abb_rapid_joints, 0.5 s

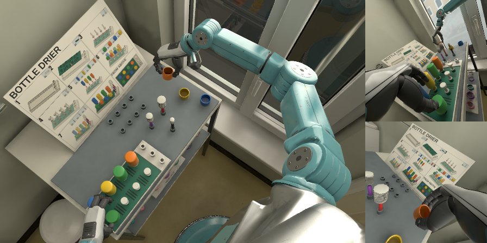R joints 36 57 -26 74 82 -56 -15, 539 -437 102, -4 22 -98, 98 21 0, 32, tips 15 22 125, 21 70 125, 4 69 125. L joints 65 46 -89 117 35 -31 43, 425 42 112, 4 -31 -95, -66 71 -26, 54, tips 15 -13 124, 22 -81 126, 4 -81 126. Torso joints 317. Base. Camera 216 -3 1035, 18 -31 -93, -85 -53 1
T_ROB_R: MoveAbsJ [35.8,56.9,-25.6,73.6,82.1,-55.5,-15.3], vmax, fine, tool0;
T_ROB_R: g_MoveTo 32.1;
T_ROB_R: Set_thumb [15.0,22.3,124.6];
T_ROB_R: Set_index [21.2,69.9,125.2];
T_ROB_R: Set_middle [4.2,68.9,125.3];
T_ROB_L: MoveAbsJ [64.6,46.4,-88.9,117.1,35.4,-31.0,43.5], vmax, fine, tool0;
T_ROB_L: g_MoveTo 53.9;
T_ROB_L: Set_thumb [15.1,-12.6,124.4];
T_ROB_L: Set_index [21.6,-81.5,125.8];
T_ROB_L: Set_middle [3.7,-81.4,125.7];
Set_torso [316.9];
Set_base [0.0,0.0,0.0];

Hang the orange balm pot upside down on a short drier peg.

T_ROB_R: MoveAbsJ [35.1,54.5,-21.7,79.3,90.8,-59.4,2.0], vmax, fine, tool0;
T_ROB_R: g_MoveTo 16.9;
T_ROB_R: Set_thumb [16.0,29.7,123.1];
T_ROB_R: Set_index [21.1,65.4,124.4];
T_ROB_R: Set_middle [4.2,65.8,124.4];
T_ROB_L: MoveAbsJ [72.2,46.4,-99.3,105.2,49.2,3.7,38.1], vmax, fine, tool0;
T_ROB_L: g_MoveTo 54.1;
T_ROB_L: Set_thumb [15.1,-12.1,124.4];
T_ROB_L: Set_index [21.6,-81.7,125.8];
T_ROB_L: Set_middle [3.7,-81.5,125.7];
